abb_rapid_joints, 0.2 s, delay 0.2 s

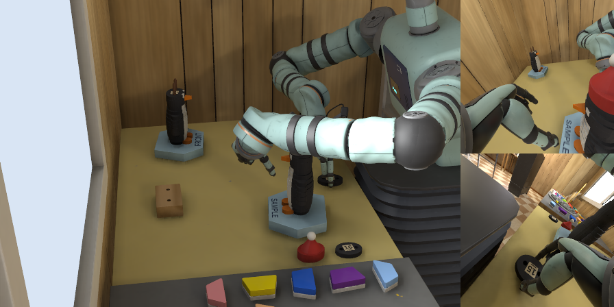R joints 67 42 -71 132 78 -68 40, 293 22 13, -18 2 -98, 13 99 0, 28, tips 13 11 105, 13 67 106, 6 36 60. L joints 83 84 -71 104 151 -61 -1, 490 198 151, -38 -32 -87, -64 77 0, 44, tips 13 0 104, 13 -77 105, 5 -36 62. Torso joints 151. Base. Camera 625 1424 805, -6 -89 -45, -100 8 -2
T_ROB_R: MoveAbsJ [66.6,42.3,-70.6,132.2,78.1,-68.3,39.7], vmax, fine, tool0;
T_ROB_R: g_MoveTo 28.2;
T_ROB_R: Set_thumb [13.0,10.9,104.6];
T_ROB_R: Set_index [12.9,66.9,105.6];
T_ROB_R: Set_middle [5.5,36.4,60.3];
T_ROB_L: MoveAbsJ [83.5,84.3,-71.0,104.5,151.5,-61.0,-1.1], vmax, fine, tool0;
T_ROB_L: g_MoveTo 44.1;
T_ROB_L: Set_thumb [12.8,-0.2,104.3];
T_ROB_L: Set_index [12.7,-77.5,105.3];
T_ROB_L: Set_middle [5.3,-36.4,62.0];
Set_torso [151.2];
Set_base [0.0,0.0,0.0];

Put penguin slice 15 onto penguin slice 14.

T_ROB_R: MoveAbsJ [67.6,42.6,-70.3,132.8,79.1,-68.7,40.2], vmax, fine, tool0;
T_ROB_R: g_MoveTo 13.2;
T_ROB_R: Set_thumb [14.0,22.7,102.6];
T_ROB_R: Set_index [13.8,55.1,103.6];
T_ROB_R: Set_middle [5.6,36.5,55.1];
T_ROB_L: Set_thumb [12.8,-1.1,104.3];
T_ROB_L: Set_index [12.7,-77.6,105.3];
T_ROB_L: Set_middle [5.3,-36.4,62.1];
Set_base [0.0,-0.1,0.0];
